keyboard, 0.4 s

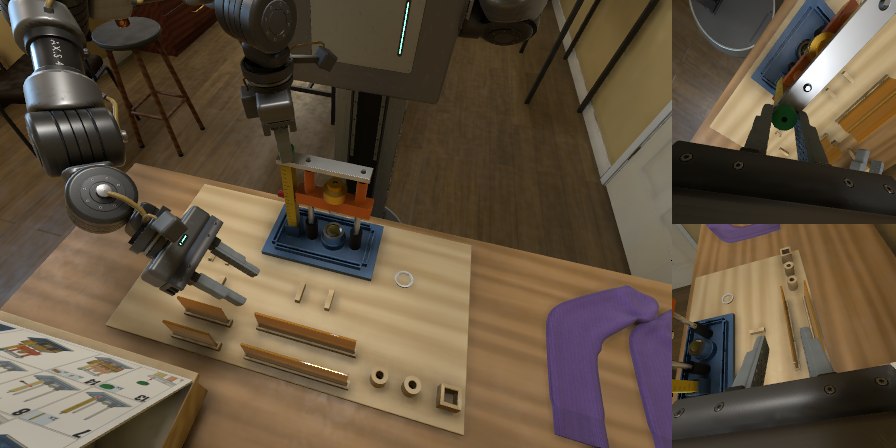R -126 458 235, 74 64 -20, -26 0 -96, 38. L -76 382 449, 7 100 2, 20 0 -98, 27. Base. Camera 1442, 2 80 61, 100 -2 0

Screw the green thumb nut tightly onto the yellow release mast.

L> w1 e51 x5
